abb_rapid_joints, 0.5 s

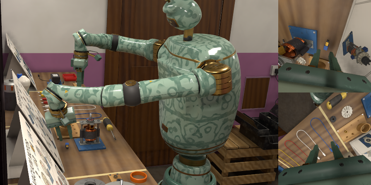R joints 95 63 -76 111 134 -124 114, 464 -316 173, 1 0 -100, 39 92 1, 41. L joints 88 -6 -80 29 128 -108 -28, 583 -6 44, -25 -23 -94, 97 -13 -22, 29. Torso joints 278. Base. Camera 829 1399 682, -35 -89 -30, -94 34 7
T_ROB_R: MoveAbsJ [95.2,62.8,-75.7,110.7,134.4,-123.8,113.9], vmax, fine, tool0;
T_ROB_R: g_MoveTo 40.6;
T_ROB_L: MoveAbsJ [87.6,-5.9,-80.0,29.2,128.1,-108.4,-27.7], vmax, fine, tool0;
T_ROB_L: g_MoveTo 28.8;
Set_torso [278.0];
Set_base [0.0,0.0,0.0];

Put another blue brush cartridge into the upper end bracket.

T_ROB_L: MoveAbsJ [86.1,-7.1,-80.1,27.0,126.4,-106.9,-30.7], vmax, fine, tool0;
